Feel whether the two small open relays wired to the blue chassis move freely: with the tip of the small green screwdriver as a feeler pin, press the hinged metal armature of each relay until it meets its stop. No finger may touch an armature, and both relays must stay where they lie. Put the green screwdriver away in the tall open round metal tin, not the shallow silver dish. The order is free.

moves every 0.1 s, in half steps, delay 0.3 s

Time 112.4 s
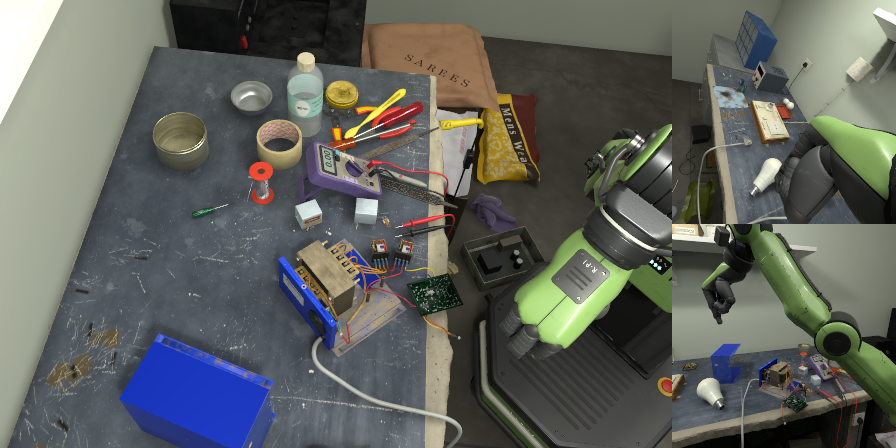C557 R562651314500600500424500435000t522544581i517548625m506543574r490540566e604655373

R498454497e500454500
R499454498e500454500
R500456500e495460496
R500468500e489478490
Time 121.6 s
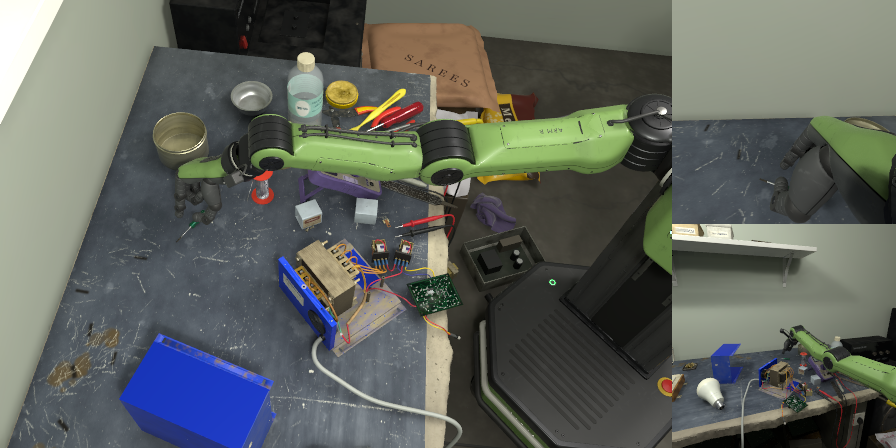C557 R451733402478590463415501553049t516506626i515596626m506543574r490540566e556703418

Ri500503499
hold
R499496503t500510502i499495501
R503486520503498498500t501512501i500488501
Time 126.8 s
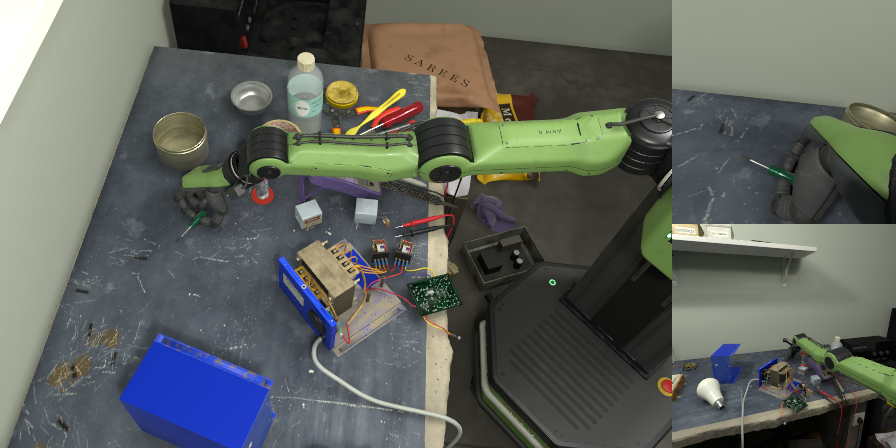C557 R451746409483593469412500548002t518534606i518557608m506543575r490540566e555703420

hold
Rt500503499i501496499m500500497r500500497
Rm500500497r500500497
hold
Rm500500497r500501498
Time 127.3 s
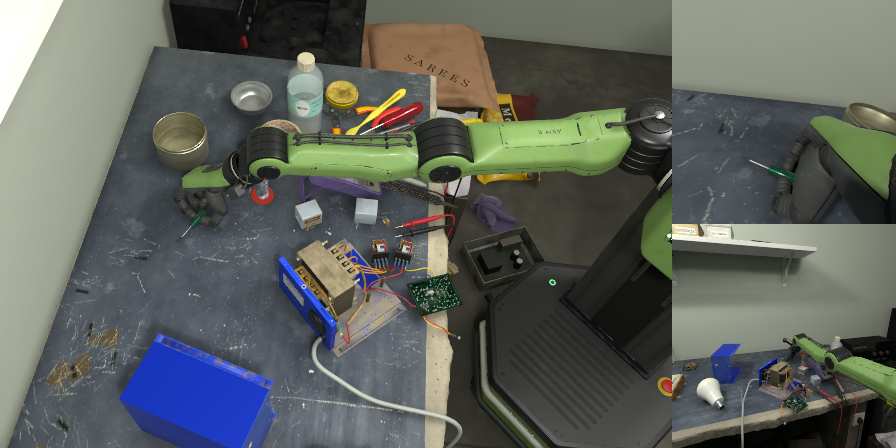C557 R451747409483593469412500548001t518534605i519557607m506543571r490540563e555704420

hold
R502504499
R502500499
R500494500
R500486500m500501500
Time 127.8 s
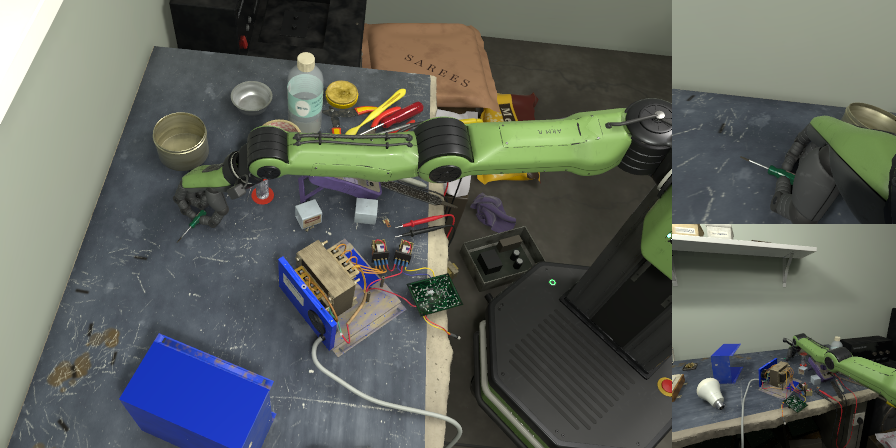C557 R451746409483593469412500548001t518534606i519557608m506543568r490541560e555704420

R500480500t500503499i500496498m500501499r500501499
R500478500i500497499
R500482500t500502499
R500488500
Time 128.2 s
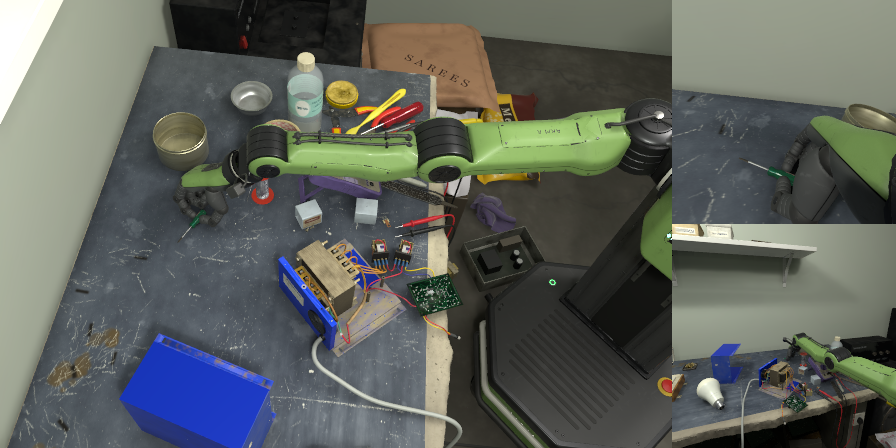C557 R451745409483594469412500548000t518534606i519556608m506544567r490541560e555703420

hold
hold
hold
Rr499500502
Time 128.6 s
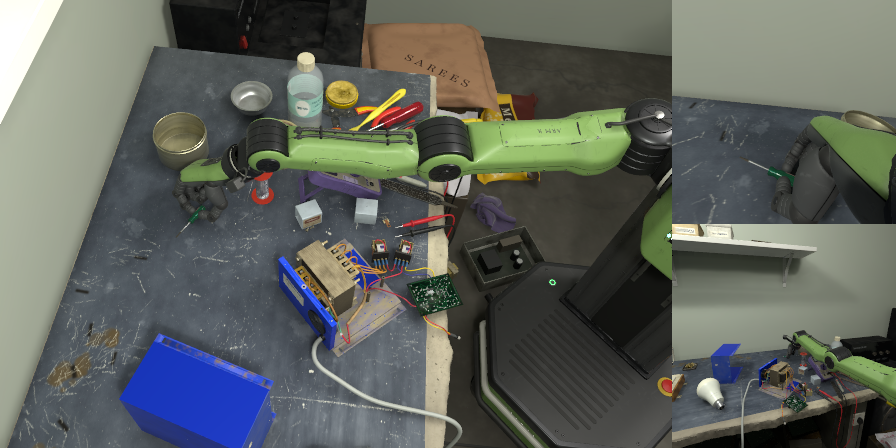C557 R451742409483593469412500548001t518534606i519556608m506544566r490542559e555703421

hold
Rr500500502
Rr500500502
Rr500500503
hold
Rr500500503
hold
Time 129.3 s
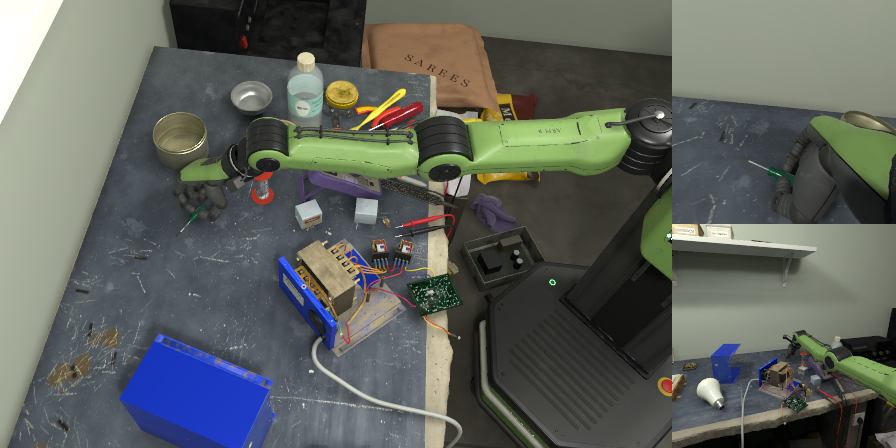C557 R451742409483593469412500548001t518534606i519556608m506544566r489542563e555703421

hold
R502498499
R502488499e498486501
R500474500e500470500
R500460500e500456500
R500452500e500450500
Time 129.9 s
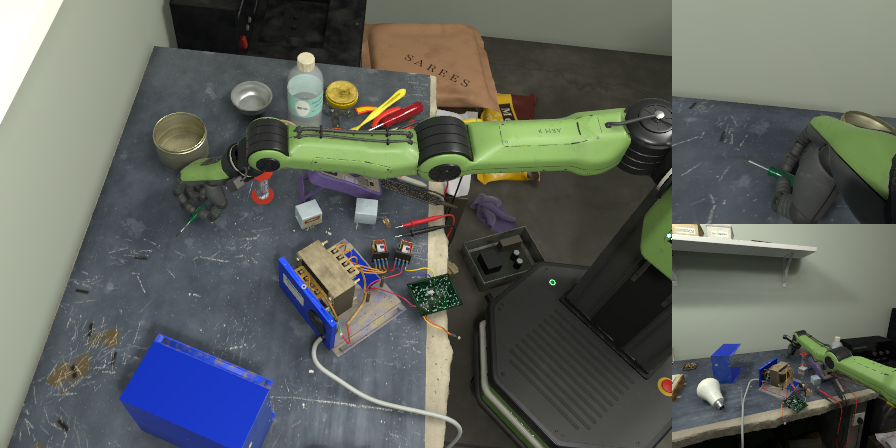C557 R452742409483594469412500548001t518534606i519556608m506544566r489542566e555702421

R500444500e500448500
R500440500e500450500
R500446500e500452500
R500450500e500452500
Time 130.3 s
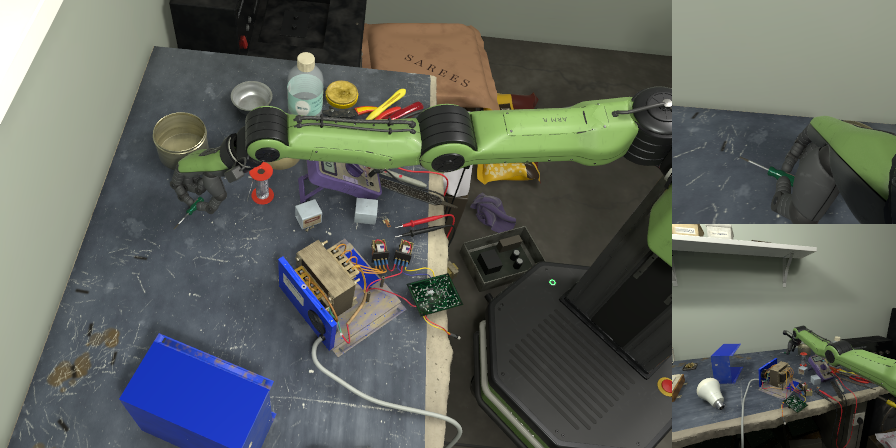C557 R451733409483593469412500548001t518534606i519556608m506544566r489542566e555692421

R500454500e500452500
R500454500e500452500
R500454500e500452500
R500452500e500452500
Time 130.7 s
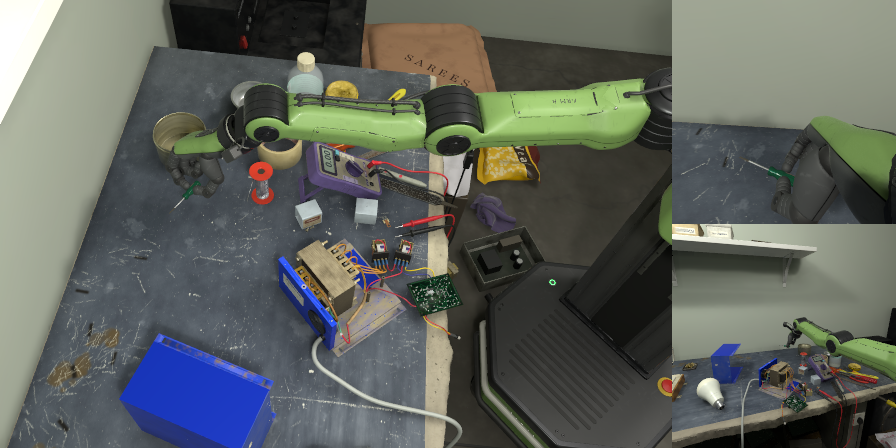C557 R451721409483593469412500548001t518534606i519556608m506544566r489542566e555682421

R500452500e500452500
R499452498e500452500
R501458497e500454500
R502468499e500458500
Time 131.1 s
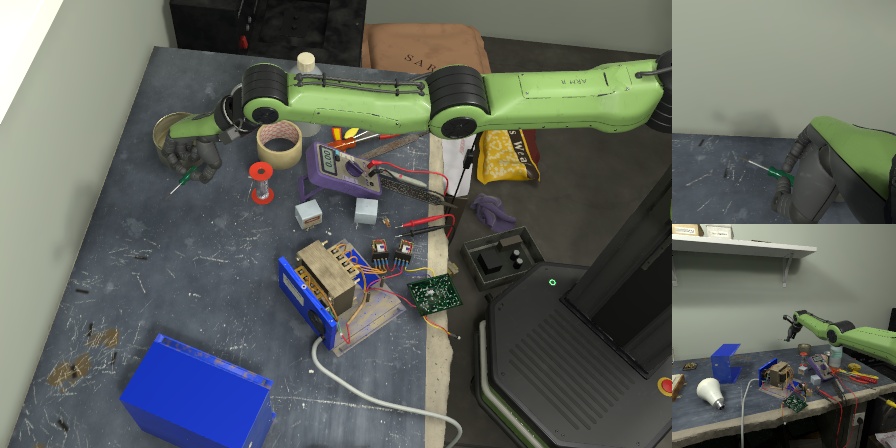C557 R451711409483593469412500548001t518534606i519556608m506544566r489542566e555672421

R500484500
R500494500
hold
hold
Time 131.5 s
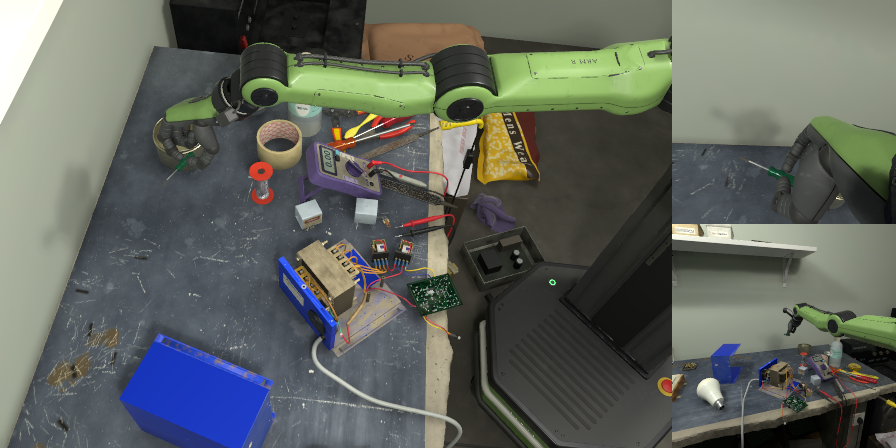C557 R451703409483594469412500548001t518534606i519556608m506544566r489542566e555664421

hold
R492506491509492511500r500498504
R483516480518484524500
R481526469524478535500r500498504
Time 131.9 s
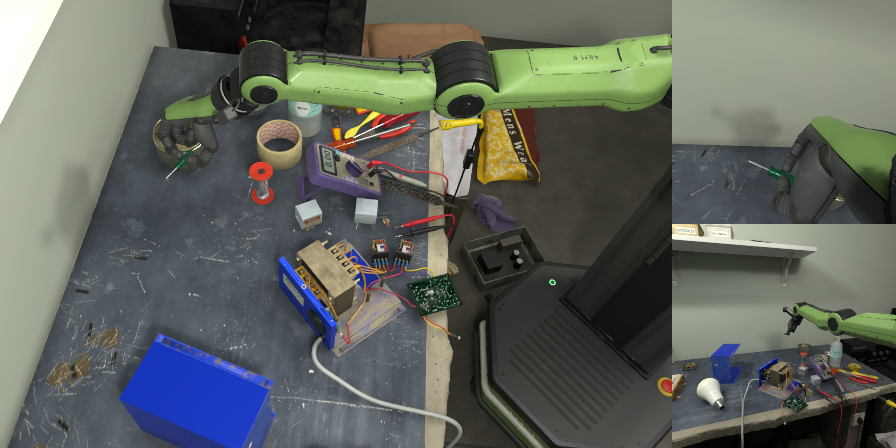C557 R451703409483594469412500548001t518534606i519556608m506544566r489542566e555664421

R487524468528474541500r500498504
R501518468530470547500r500498504
R515510472527468551500r501498504
R529500475527466554500
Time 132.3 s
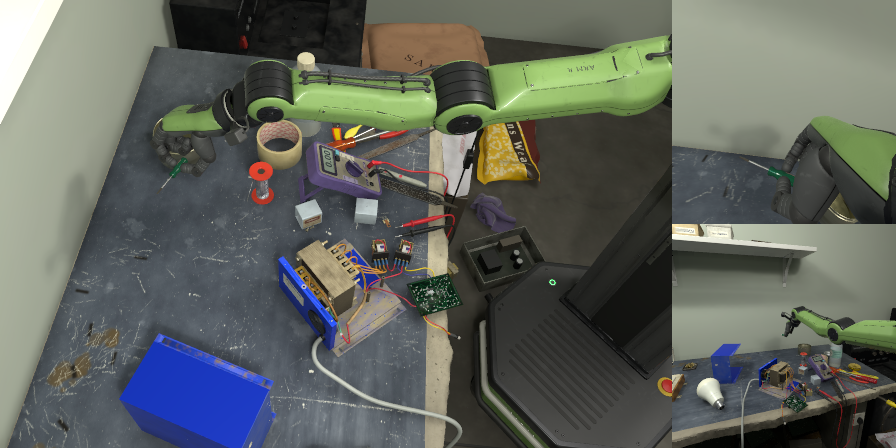C557 R448707405469593479409478535001t518534606i519556608m506544566r490539570e558682421

R543490478527464554500
R557480478526462552500
R567474479525462551500
R579472476525458548500
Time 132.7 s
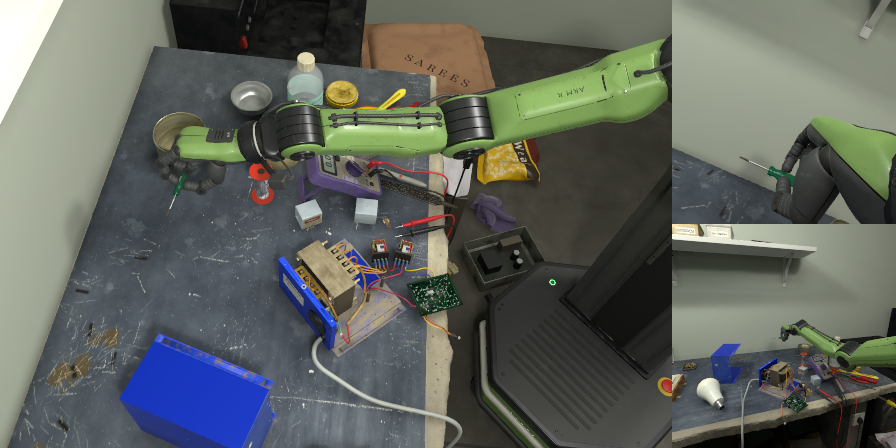C557 R451708400441579486420441506000t518534606i519556608m506544566r490537575e568703433

R590474474524456546500
R599476473527454542500
R606480474528452541500
R611488473531450538500
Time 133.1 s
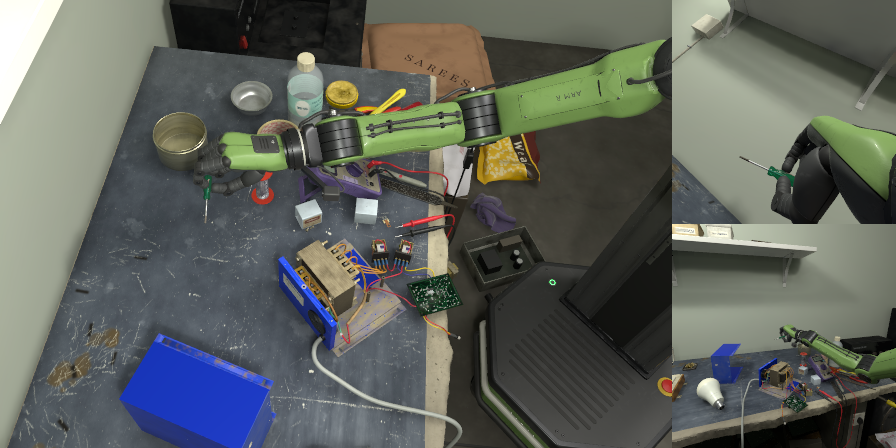C557 R465701395421557479449419473000t518534606i519556608m506544566r491537575e578711451

R613498474531450535500
R614510478533448534500
R613518484536448532500
R611528492537448529500
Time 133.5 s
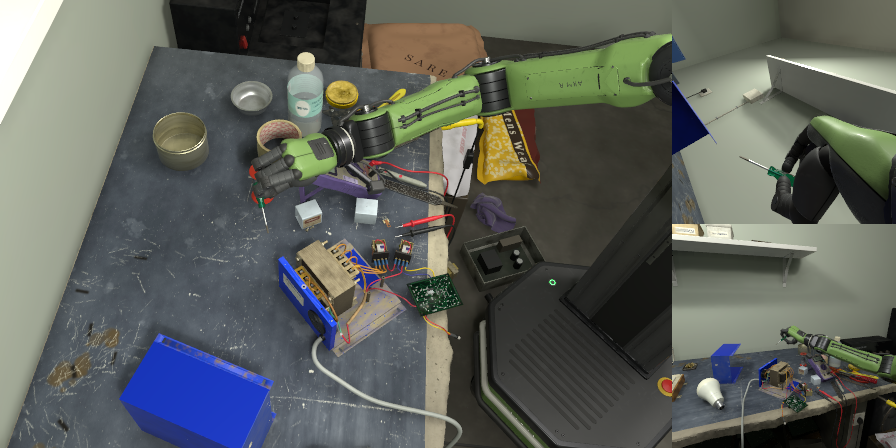C557 R490698387418539458492420441000t518534606i519556608m506544566r491537575e585706470

R607538497537450529500
R599548507537450529500
R588550516536452527500
R571548524534458524500
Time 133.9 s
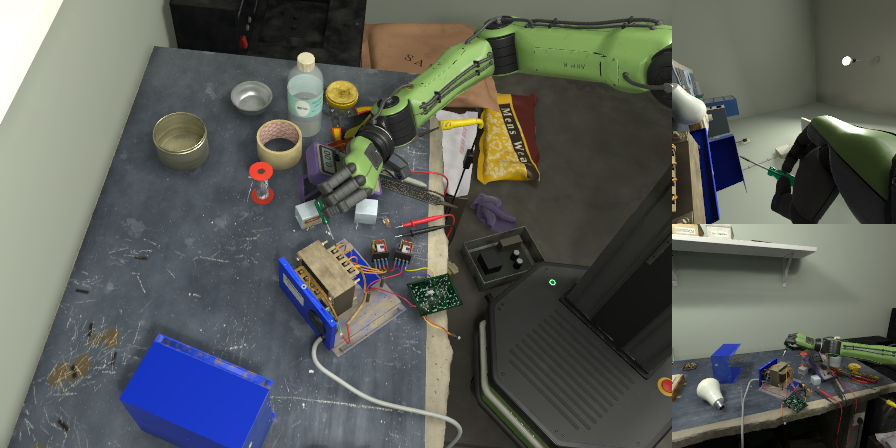C557 R511702384427535441528437428000t518534606i519556608m506544566r491537575e588693484

R556544526528464522500
R541538524523472518500
R528532522520478516500
R519524519513484513500
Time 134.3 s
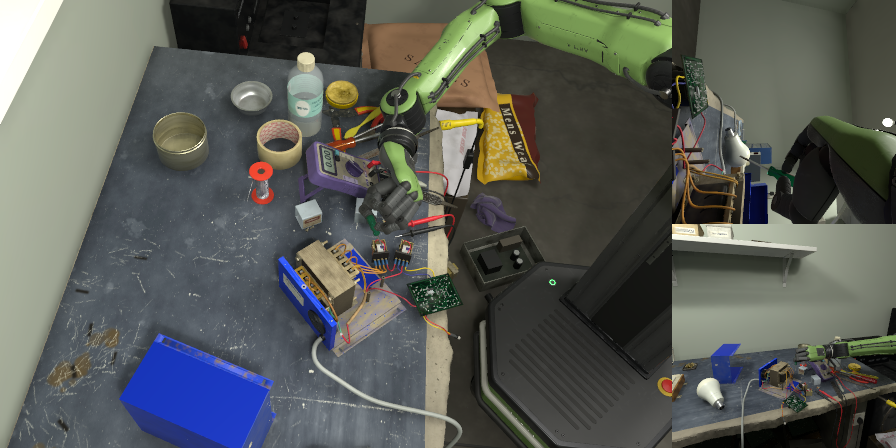C557 R529713387441538429561463430000t518534606i519556608m506544566r491537575e586678489

R512518516509486511500
R509512511507490507500
R507510507506492506500
R505506504504496502500
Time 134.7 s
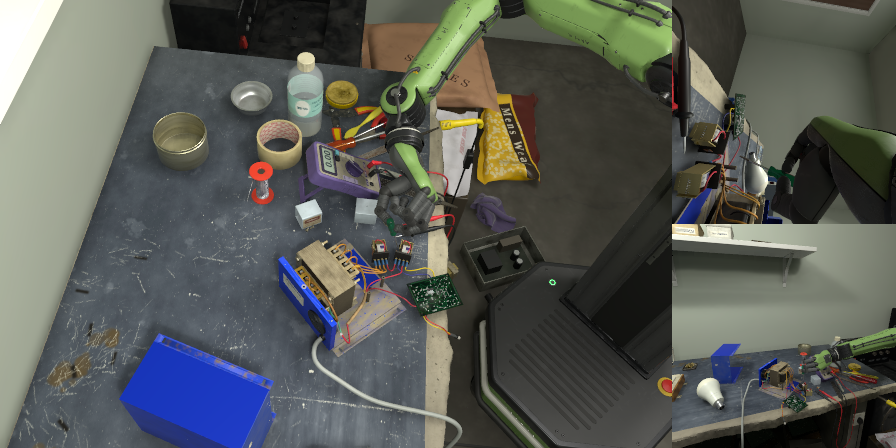C557 R536720391448540425575479437000t518534606i519556608m506544566r491537575e585671490

R502504503503496501500
R501502502
hold
hold
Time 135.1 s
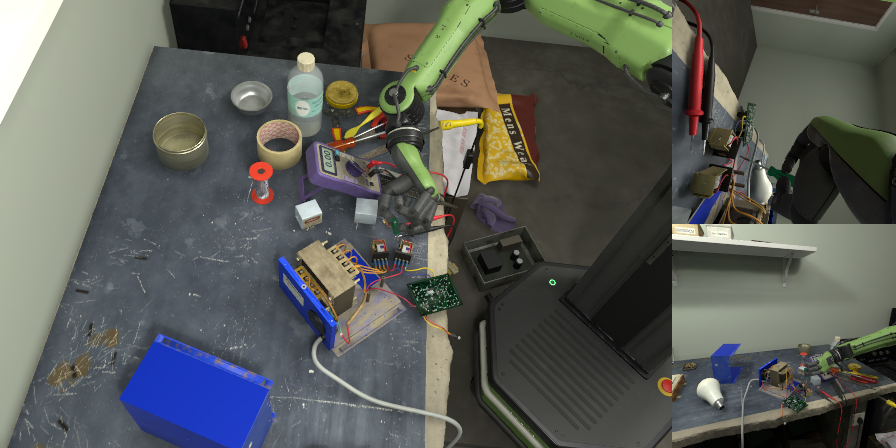C557 R537722392449540424578483439000t518534606i519556608m506544566r491537575e584669489

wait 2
Rr500498504
hold
Rr500499505
Rr500499505
Rr500499505
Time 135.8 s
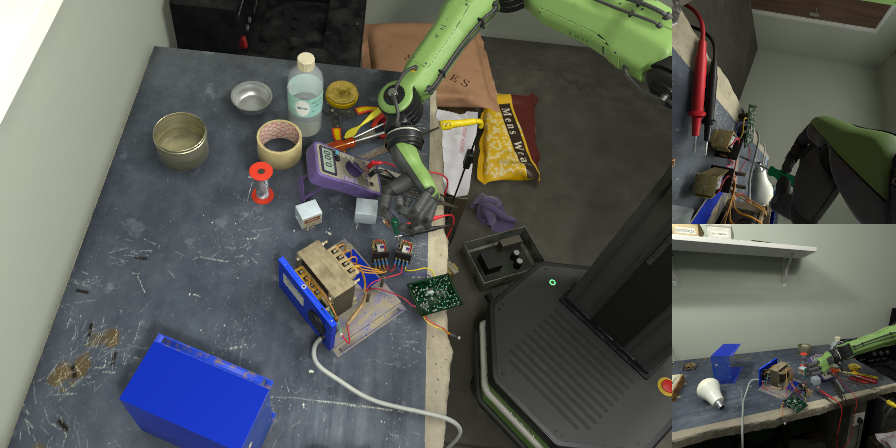C557 R537722392450541423578483440000t518534606i519556608m506544566r491536578e583669489

Rr500499505
hold
hold
hold
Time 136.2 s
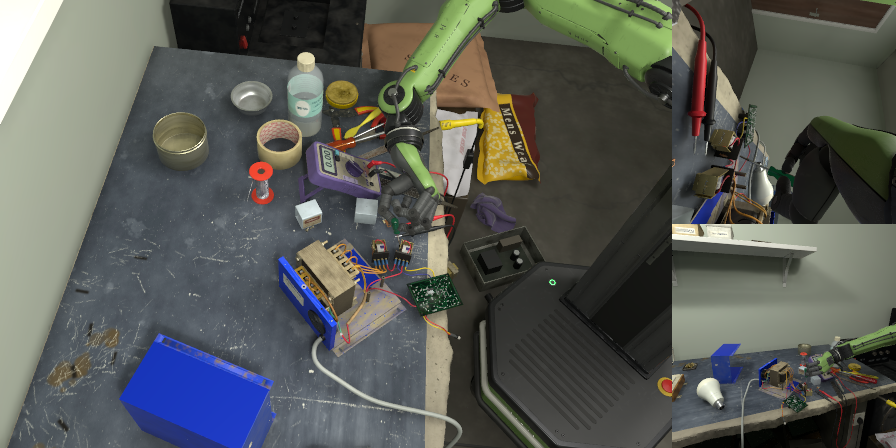C557 R537722392450541423578483440000t518534606i519556608m506544566r491534585e583669489

hold
Rr500500505
hold
Rr500500505
Rr500500505
Rr500500505
Rr500500505
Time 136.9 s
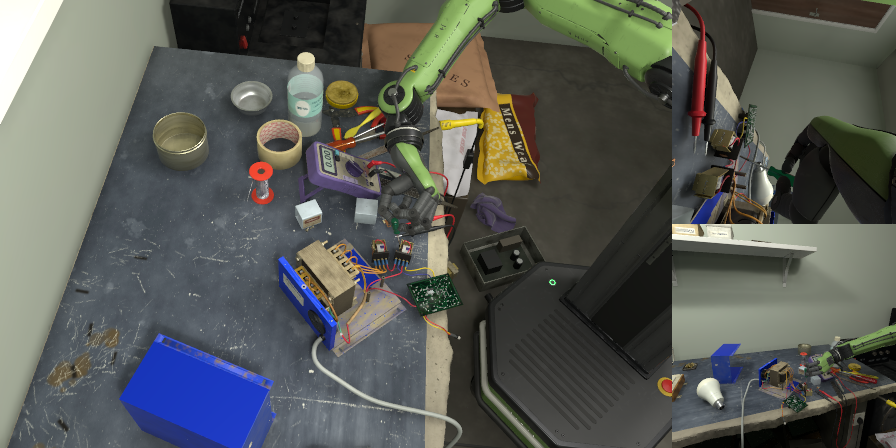C557 R537722392450541423578483440000t518534606i519556608m506544566r491534592e583669489

hold
hold
hold
hold
R506506501499500503500
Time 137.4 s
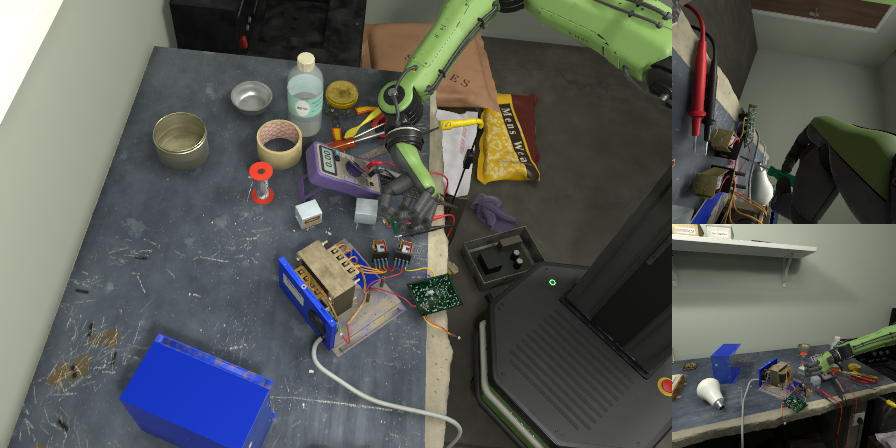C557 R537722392450541423578483440000t518534606i519556608m506544566r491534599e583669489

R509510504499498506500
R508510502499500506500
R504508502
R503506501501502502500
hold
R502500499500502500500
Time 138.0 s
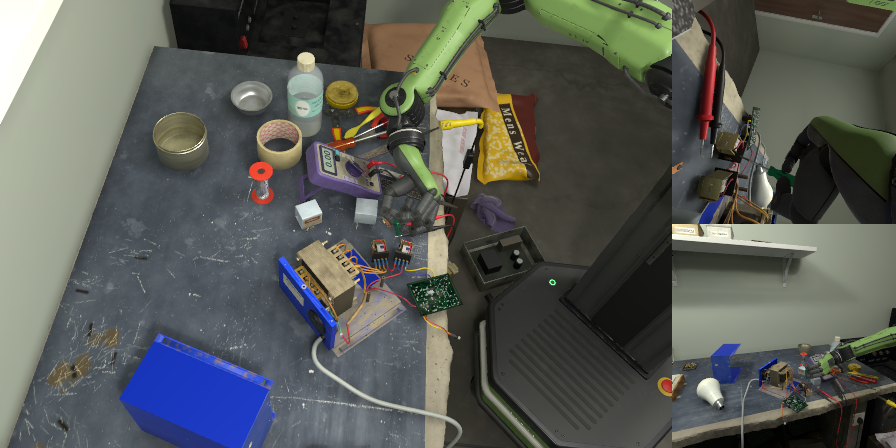C557 R538724393449539423579485440000t518534606i519556608m506544566r491534599e584671490

hold
hold
R500502500
hold
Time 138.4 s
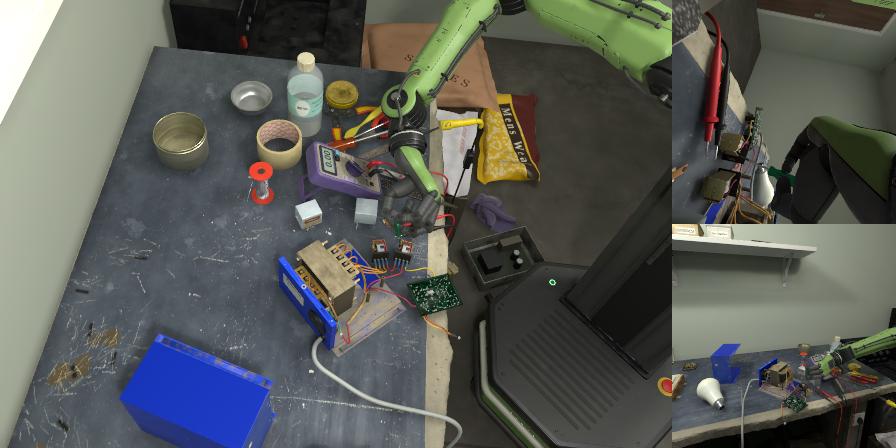C557 R538724393448539424578485440000t518534606i519556608m506544566r491534599e585671490

hold
hold
R499500498
hold
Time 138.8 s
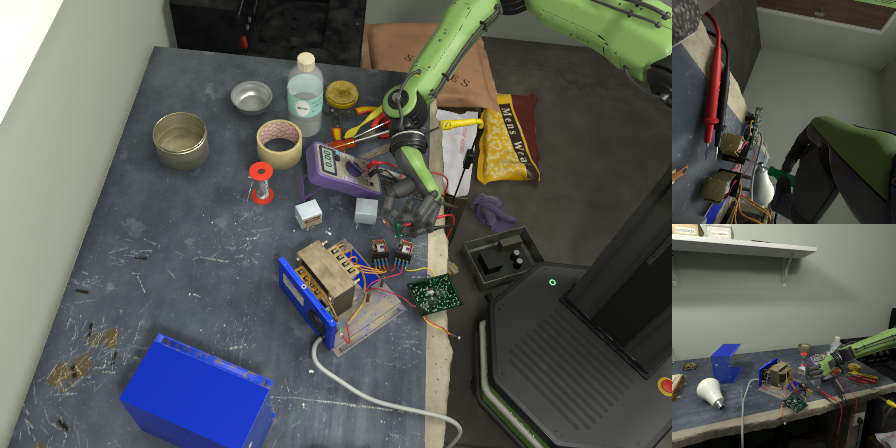C557 R538724393448539424578486439000t518534606i519556608m506544566r491534599e585671490

hold
hold
hold
R502502499501502502500
hold
